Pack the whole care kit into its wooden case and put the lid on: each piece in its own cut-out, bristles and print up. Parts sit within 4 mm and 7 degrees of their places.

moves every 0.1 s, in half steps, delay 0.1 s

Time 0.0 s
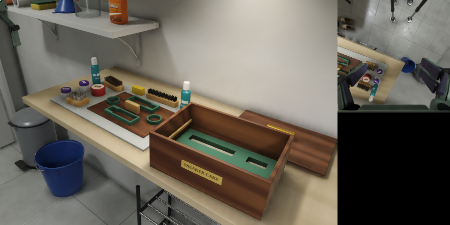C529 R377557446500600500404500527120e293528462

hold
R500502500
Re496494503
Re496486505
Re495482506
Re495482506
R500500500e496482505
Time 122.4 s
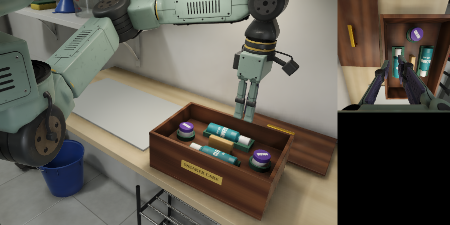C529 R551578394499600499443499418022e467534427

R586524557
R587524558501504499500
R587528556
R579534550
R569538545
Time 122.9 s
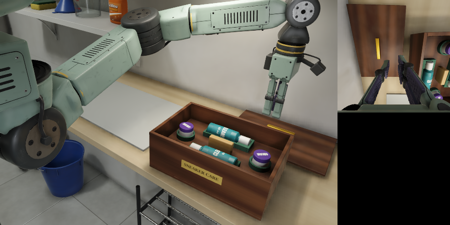C529 R574584409499600499441498419022e485539420

R552538536
R532536522
R517532512
R507522504
R503508500
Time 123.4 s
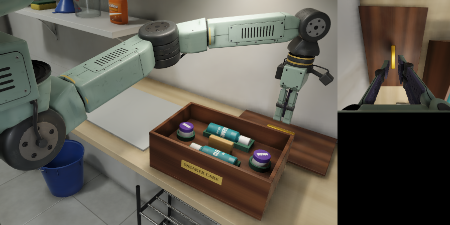C529 R584593416499600499441499419022e495545414

hold
hold
R500522500500502497512
R500544500
R501556501500500500500
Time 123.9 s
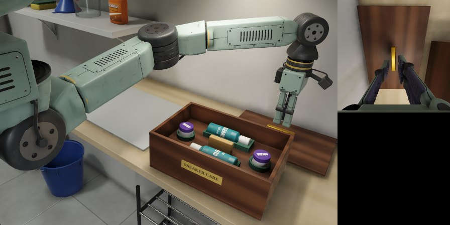C529 R584597416500600500441500420025e495546415

R503552500
R499536499
R499514501
R500502500
hold
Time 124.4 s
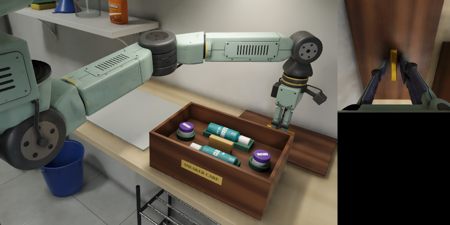C529 R585606416500600500441500419034e494552417

hold
hold
R500498500500500500466
hold
R500500500
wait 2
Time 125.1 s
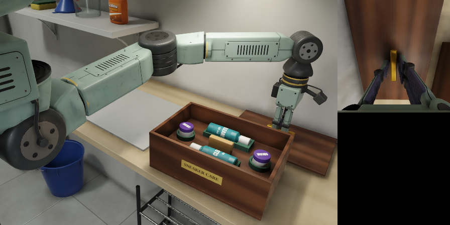C529 R585606416500600500441500419021e494552417

hold
hold
hold
R500496500
R500476500
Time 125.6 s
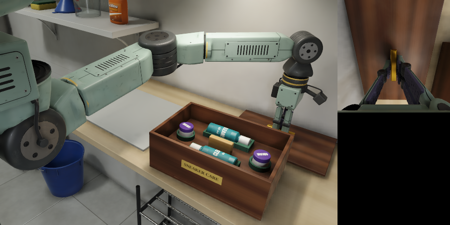C529 R585606416500600500441500419014e494552417

R500454500
R500450500
R499458499
R500474500
hold
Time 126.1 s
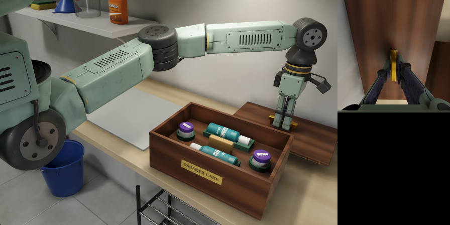C529 R584597416500600500441500420013e495547416

hold
hold
R500470500
R499438499
R496414498
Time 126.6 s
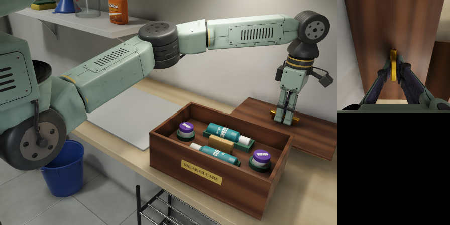C529 R585592416500600500441500419013e495546415

R492408494
R468424478
R439450461
R421472453501498501500
R416484447501496501500
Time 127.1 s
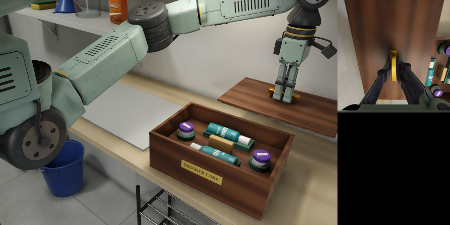C529 R575573410501600501441501419013e490535415

R417492446
R416494445500498503500
R414494446501498501500
R414494446e444492522
R417494446499498501500
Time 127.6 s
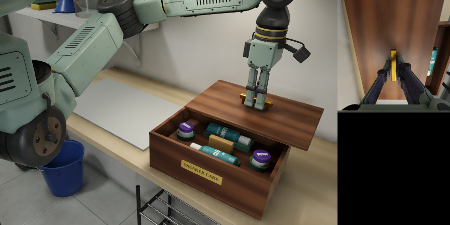C529 R552572395501600504443504418013e471530424

R421496450
R432500457500498503500
R443508463
R468516478
R488522492
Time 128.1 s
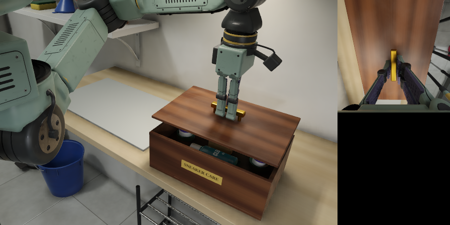C529 R534572383500600504444503417013e459528427

R499516499
R500506500
R500500500
R500500500
hold
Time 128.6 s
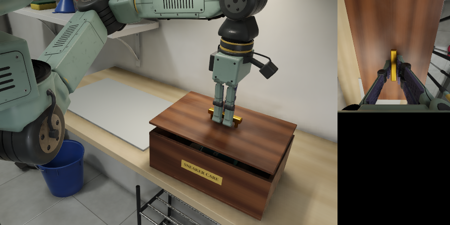C529 R534575383500600503444503417013e458530428

hold
hold
R499504499
R499510499
R500512500
R500512500
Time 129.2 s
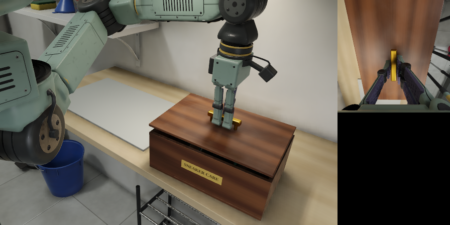C529 R534577383500600503444503417013e458530429

R500506497
R500502494
R502504496497500500500
R500510500493500498500
R499508501
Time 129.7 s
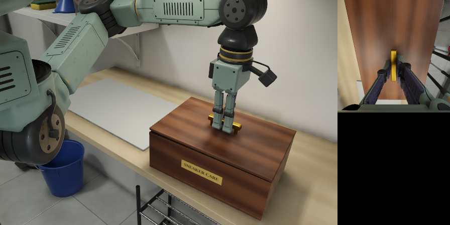C529 R534580382500600502444502417013e459531429

R499504501
hold
hold
R500500500500500500500
hold
R500500500500500500510
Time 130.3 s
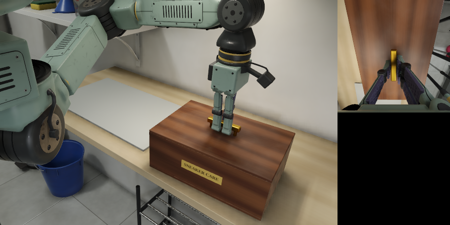C529 R534581383500600500444500417013e458533430

R499500501500500500509
hold
R500500500
hold
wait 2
R500474500500500500538
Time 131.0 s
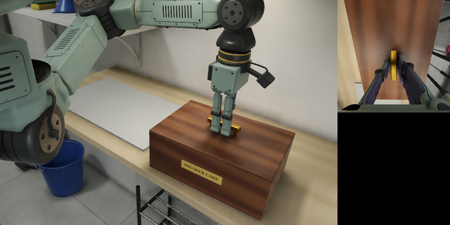C529 R534581383500600500444500417023e458533430

R500446500
R500436500
R500438500
R499450499
R500466500
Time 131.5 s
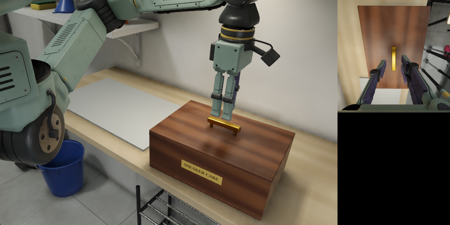C529 R534568383500600500444500417043e458528428

R500482500
hold
hold
hold
hold
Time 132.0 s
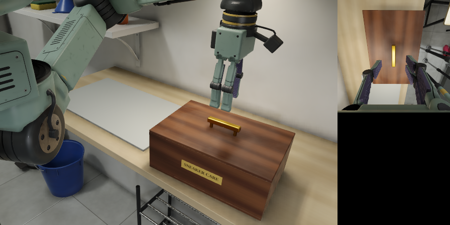C529 R533563383500600500444500417061e458526427

hold
hold
hold
hold
hold
